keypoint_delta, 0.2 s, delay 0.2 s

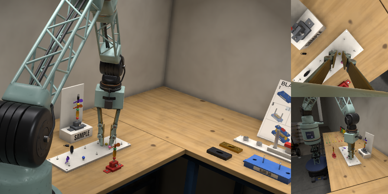R -83 906 1888, 0 100 1, 100 0 -1, 24. Base. Camera 940, 3 34 94, 100 -9 0

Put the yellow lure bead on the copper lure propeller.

R500501500510501500490501500 B500500500
